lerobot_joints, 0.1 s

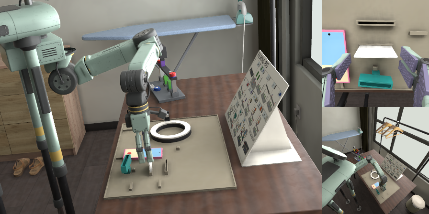R joints 24 107 91 106 76 85 -101, 334 -478 855, 3 -2 -100, -48 -88 0, 86. Torso joints 605. Base. Camera -125 -1606 1497, 39 84 -38, 88 -46 -11
{"j1.pos": 24.1, "j2.pos": 106.7, "j3.pos": 91.2, "j4.pos": 105.8, "j5.pos": 76.1, "j6.pos": 84.6, "j7.pos": -100.7, "grip.pos": 72, "t1.pos": 604.9, "forward.pos": 0.0, "left.pos": 0.0, "turn_left.pos": 0.0}

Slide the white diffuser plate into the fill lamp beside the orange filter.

{"j1.pos": 24.1, "j2.pos": 106.7, "j3.pos": 91.2, "j4.pos": 105.9, "j5.pos": 76.1, "j6.pos": 84.6, "j7.pos": -100.7, "grip.pos": 52, "t1.pos": 604.8, "forward.pos": -0.1, "left.pos": -0.1, "turn_left.pos": 0.0}
